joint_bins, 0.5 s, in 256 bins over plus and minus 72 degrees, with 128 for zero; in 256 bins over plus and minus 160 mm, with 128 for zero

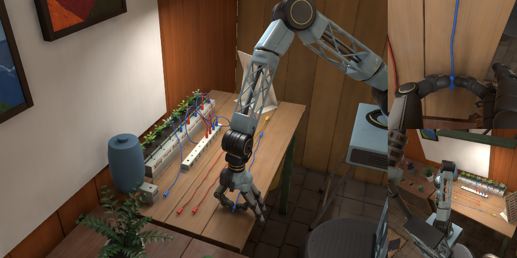R joints -20 49 31 108 138 -33 72, 507 452 812, -1 3 -100, -99 -11 0, 5, tips 0 -16 156, 30 98 175, 0 12 159, -30 104 173. Torso joints 509. Base. Camera 168 1403 1750, 40 -76 -51, -90 -44 -3

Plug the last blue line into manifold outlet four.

130 124 130 129 132 125 125 0 128 128 128 128 125 129 128 128 128 128 124 130 128 128 128 128
